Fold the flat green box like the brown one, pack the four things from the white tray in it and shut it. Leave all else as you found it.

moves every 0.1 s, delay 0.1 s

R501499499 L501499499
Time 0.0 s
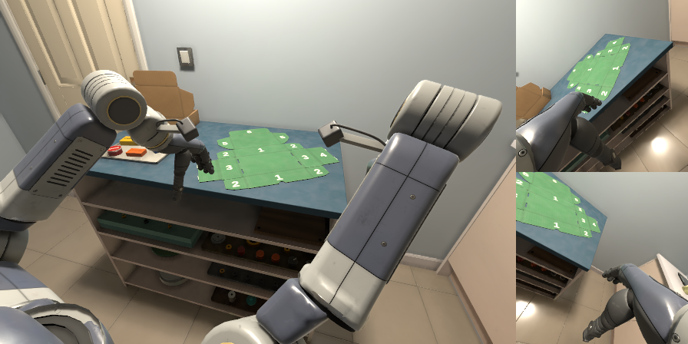C531 R552568332500600500541500591096t515488623i521606624m504606625r487607622l472604602e498567271 L463570358500600500459500409096t515512623i521394624m504394625r487393622l472396602e395564305 E524532

R501498499 L501498499
R501494498e500495500 L500494498e500495500
R500488498e500489500 L500488498e500489499
R500483498e500483500 L500482498e500484500
R500479498e501481501 L501478498e501481501
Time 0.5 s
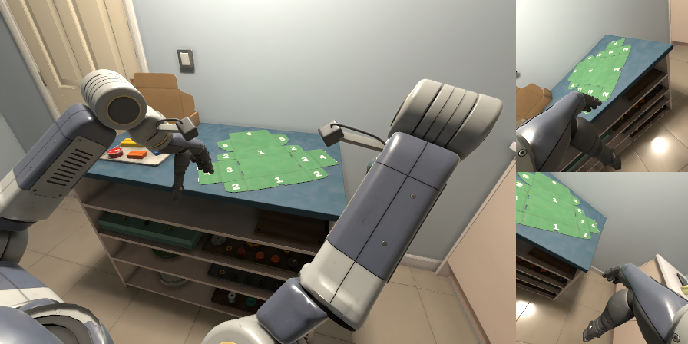C531 R552568332500600500541500591096t515488623i521606624m504606625r487607622l472604602e498566271 L463570358500600500459500409096t515512623i521394624m504394625r487393622l472396602e395564305 E524532

R501474499e502477502 L501474499e501477502
R501475499e501476501 L501475499e501477501
R500479499e500479500 L500478499e500480500
R500482499e500482500 L500481499e500482500
R500481498e500482500 L500480499e500482500
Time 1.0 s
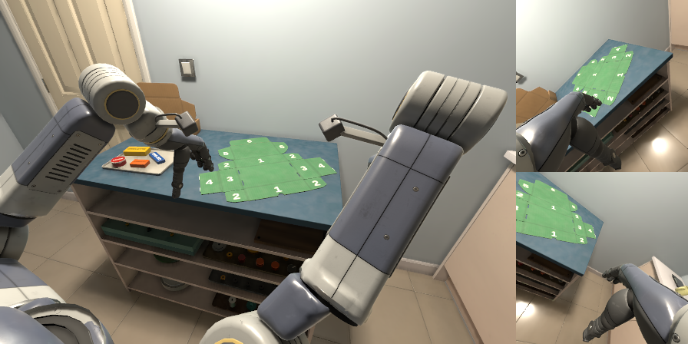C531 R552566332500600500541500591096t515488623i521606624m504606625r487607622l472604602e499566271 L463568358500600500459500409096t515512623i521394624m504394625r487393622l472396602e396564306 E524532

R501484498e500485500 L501484498e500485500
R501486499e500486500 L501486498e500487500
R501484499e501485501 L501484499e500485501
R500480498e500482500 L500480499e500482500
R500480498e500481500 L500480498e500482500
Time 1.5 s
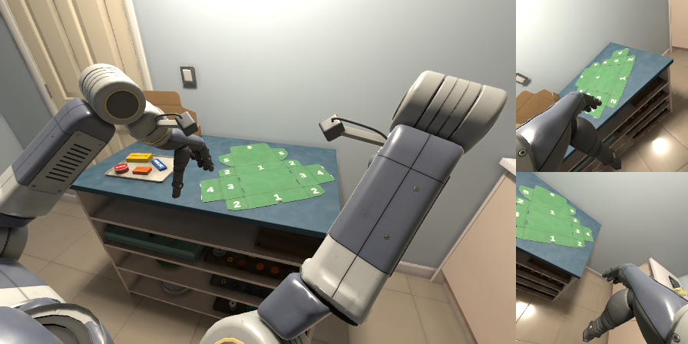C531 R552566332500600500541500591096t515488623i521606624m504606625r487607622l472604602e499565271 L463568358500600500459500409096t515512623i521394624m504394625r487393622l472396602e396563306 E524532

R500482498e500482500 L500481498e500483500
R501484499e500484500 L501483498e500484500
R501484499e501485500 L501484499e500485501
R501481498e501482501 L501481499e500482501
R501479498e500479500 L501478498e500479500
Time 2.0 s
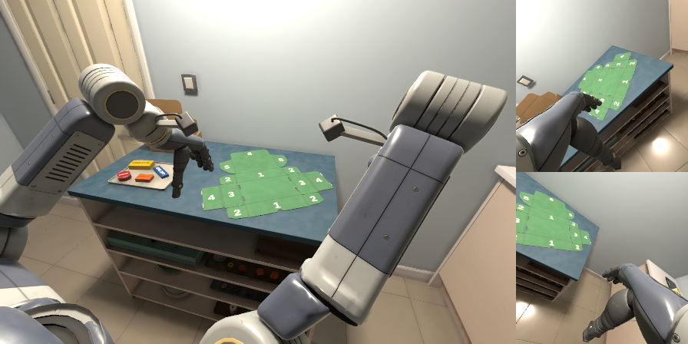C531 R552567332500600500541500591096t515488623i521606624m504606625r487607622l472604602e499565271 L463568358500600500459500409096t515512623i521394624m504394625r487393622l472396602e396563306 E524532

R500478498e500478500 L501477498e500478500
R500480498e500480500 L500479498e500481500
R501482499e500483500 L500483499e500484500
R501483499e500483500 L500483499e500484500
R501485499e500485499 L501485498e499485499
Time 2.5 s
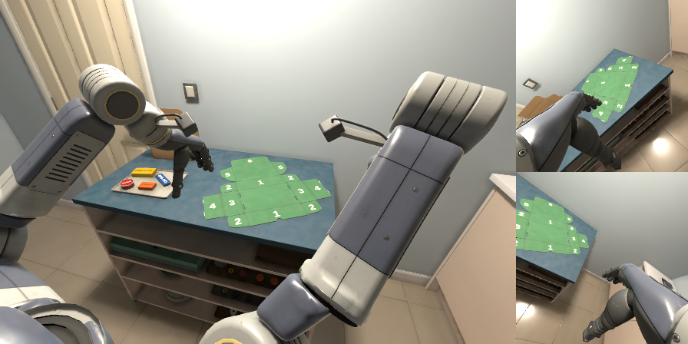C531 R552567332500600500541500591096t515488623i521606624m504606625r487607622l472604602e499565271 L463569358500600500459500409096t515512623i521394624m504394625r488393622l472396602e396563305 E524532

R500490498e499489499 L501489498e499488499
Re499496499 Le499495500
R501498498
hold
hold
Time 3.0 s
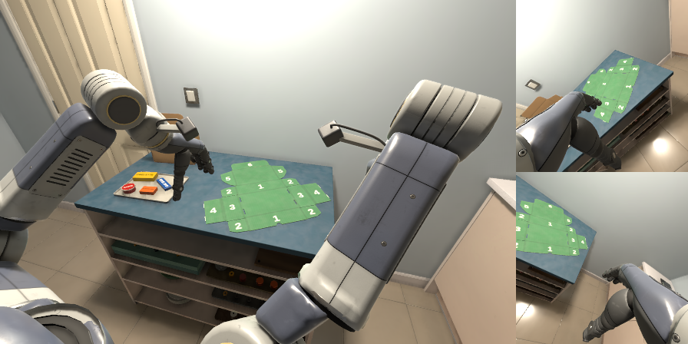C531 R552568332500600500541500591096t515488623i521606624m504606625r487607622l472604602e498566271 L463570358500600500459500409096t515512623i521394624m504394625r487393622l472396602e395564305 E524532

hold
E499501
E487514
E468536
E453553
E454551
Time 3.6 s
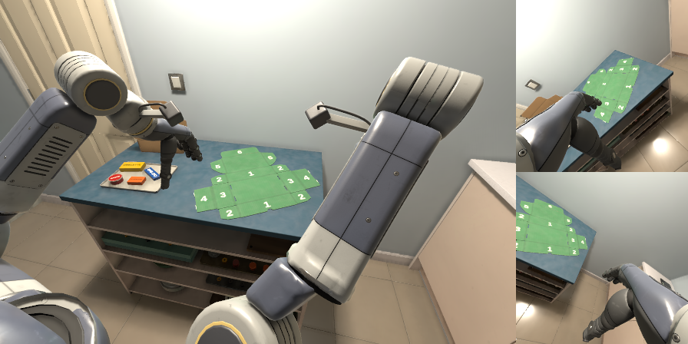C538 R541566338500600500531500595096t515488623i521606624m504606625r487607622l472604602e494564272 L449567354500600500469500405096t515512623i521394624m504394625r487393622l472396602e388562295 E518538

hold
hold
hold
hold
hold
hold
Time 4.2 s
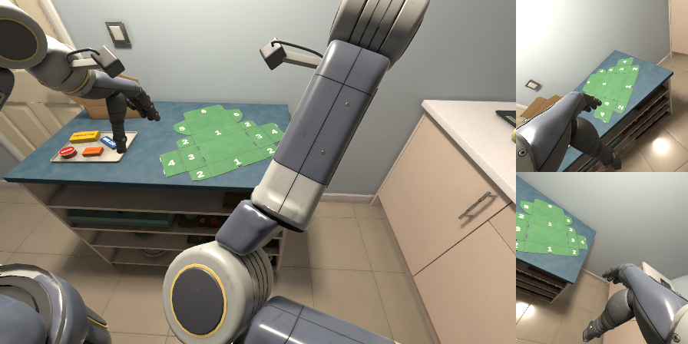C544 R529563343500600500521500598096t515488623i521606624m504606625r487607622l472604602e490562272 L437565350500600500479500402096t515512623i521394624m504394625r487393622l472396602e382559285 E512545

hold
B501501500
B506505501
B513510503
B521517506
B528523508
B534528509
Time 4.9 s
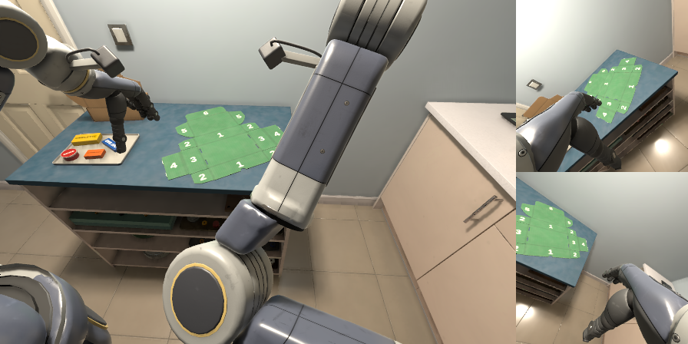C544 R529563344500600500521500598096t515488623i521606624m504606625r487607622l472604602e488562276 L436565350500600500479500402096t515512623i521394624m504394625r488393622l472396602e380560288 E512545

B539533510
B544537511
B548540512
B550542513
B551543514
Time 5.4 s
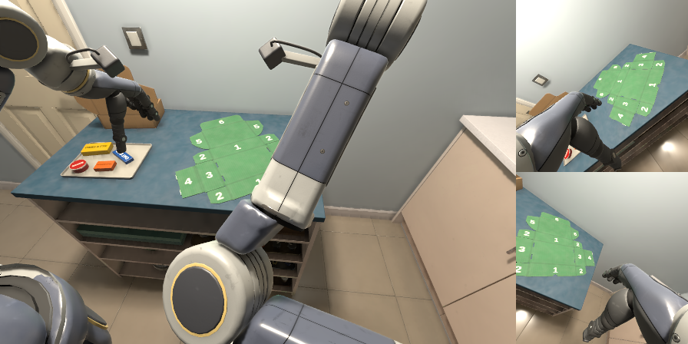C544 R529563343500600500521500598096t515488623i521606624m504606625r487607622l472604602e490562273 L437565350500600500479500402096t515512623i521394624m504394625r487393622l472396602e382560285 E512545

B552543514
B552543513
B550541513
B547539512
B543536511
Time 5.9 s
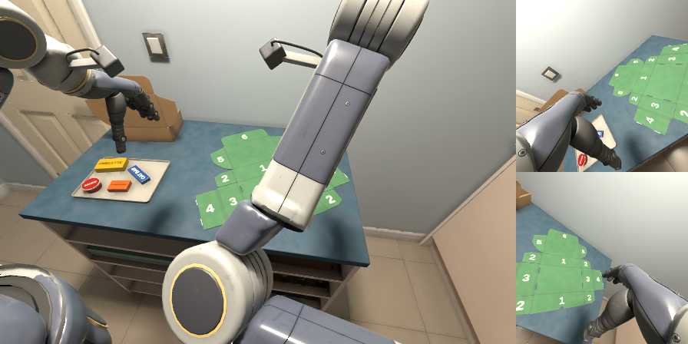C545 R529563343500600499521500598096t515488623i521606624m504606625r487607622l472604602e490562271 L437565350500600499479500402096t515512623i521394624m504394625r487393622l472396602e382559284 E512545

B538532510
B532526509
B525521507
B519515505
B511509503
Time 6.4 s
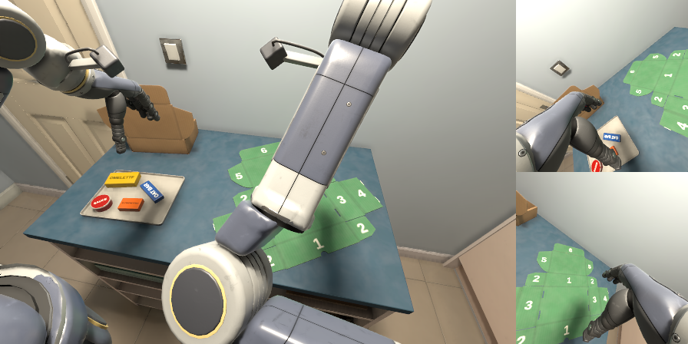C545 R530563342500600499521500598096t515488623i521606624m504606625r487607622l472604602e490561272 L437565349500600499479500402096t515512623i521394624m504394625r487393622l472396602e382559284 E512545

B504504501
hold
hold
hold
hold
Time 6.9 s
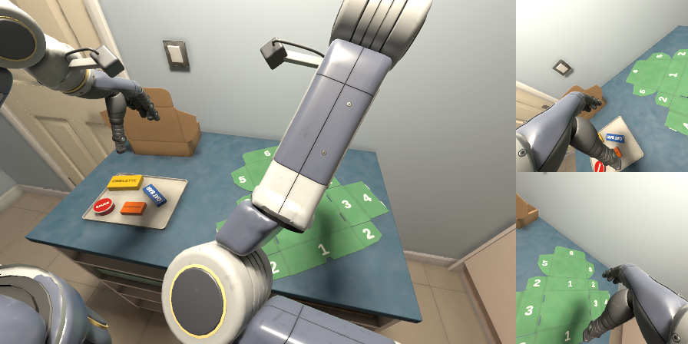C544 R529563343500600500521500598096t515488623i521606624m504606625r487607622l472604602e490562273 L437565350500600500479500402096t515512623i521394624m504394625r487393622l472396602e382559285 E512545

hold
hold
hold
hold
R501499499 L501499498
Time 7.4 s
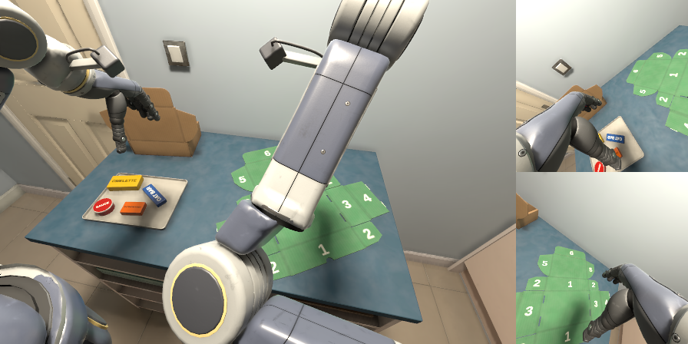C544 R529563343500600500521500598096t515488623i521606624m504606625r487607622l472604602e490562272 L437565350500600500479500402096t515512623i521394624m504394625r487393622l472396602e382559284 E512545

R502497502501500500500
R504494506503499500500e504503506
R505489509506498499500e507506510
R507485513508497498500e510507514
R509482516510497498500e514509518
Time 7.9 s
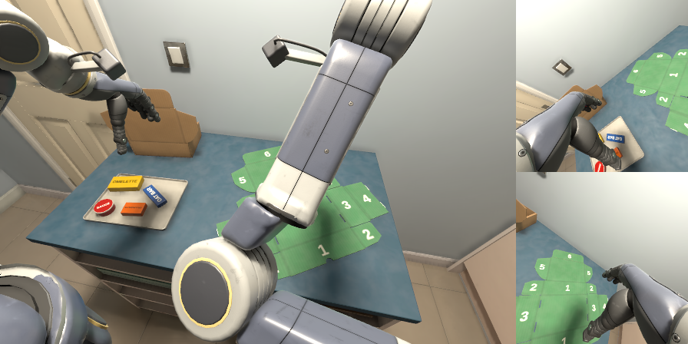C544 R531561347501600506519494598096t515488623i521606624m504606625r487607622l472604602e493564276 L437566350500600500479500402096t515512623i521394624m504394625r488393622l472396602e382560284 E512545

R510478519511496497500e517508521
R510476521512495495500e521508523
R510475522512493494500e527511526
R510475523512492493500e530512526
R509478523512491492500e533513525
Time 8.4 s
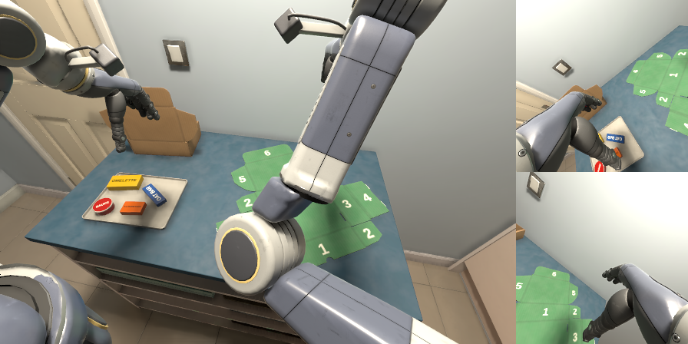C544 R536548360509596527508473596096t515488623i521606624m504606625r487607622l472604602e506569289 L437565350500600500479500402096t515512623i521394624m504394625r487393622l472396602e382560284 E512545

R508481523511490491500e539516525
R507486522509489489500e543517523
R507494521507487488500e545516520
R507502520504486489500e549516517
R507511519501486489500e552515514
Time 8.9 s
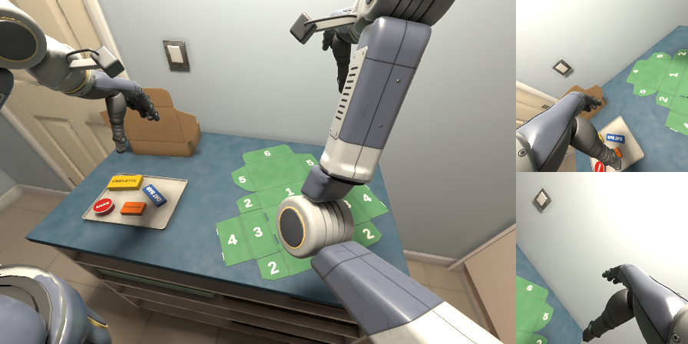C545 R540540373520587545480459589096t515488623i521606624m504606625r487607622l472604602e529576301 L437565350500600500479500402096t515512623i521394624m504394625r487393622l472396602e382559284 E512545

R509521518498486490500e554516509
R511530515496486491500e554517504
R514538512493487493500e554515500
R517545508490487495500e552515495
R520550503488488498500e551513491
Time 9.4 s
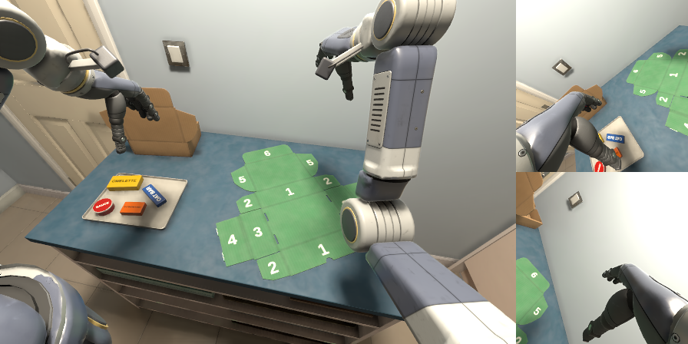C545 R545556382524587543452472583096t515488623i521606624m504606625r487607622l472604602e558584302 L437565350500600500479500402096t515512623i521394624m504394625r487393622l472396602e382559284 E512545

R522552498487489501500e549513487
R524553493487491503500e546512484
R524552489486492504500e542511482
R524549486486493506500e537509481
R523545483487495508500e532509480
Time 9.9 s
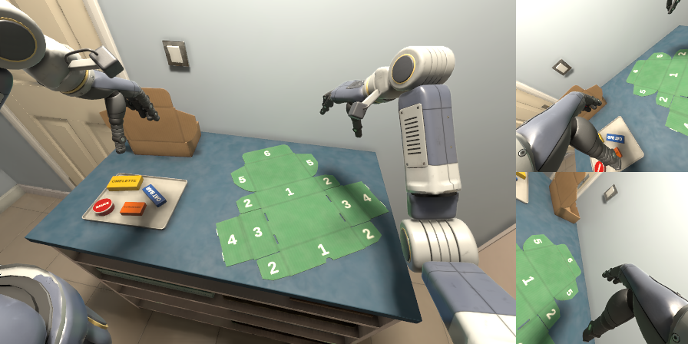C545 R557585379516596523438491578096t515488623i521606624m504606625r487607622l472604602e582591294 L436565350500600500479500402096t515512623i521394624m504394625r488393622l472396602e381560284 E512545

R521540482489497509500e528508480
R519536482490498508500e524507481
R516530482491498508500e520505483
R513525484492499508500e516504486
R511519487494500507500e512503488
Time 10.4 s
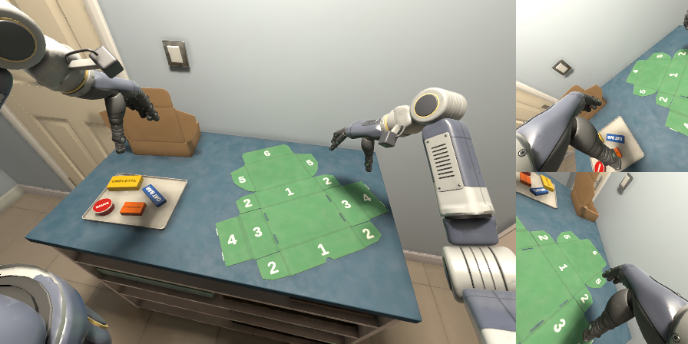C544 R567606369500600504435496576096t515488623i521606624m504606625r487607622l472604602e595595283 L436565350500600500479500402096t515512623i521394624m504394625r487393622l472396602e381560284 E512545

R508514489496500505500e509502491
R506509492497500503500e506501494
R503504495498500502500
hold
hold
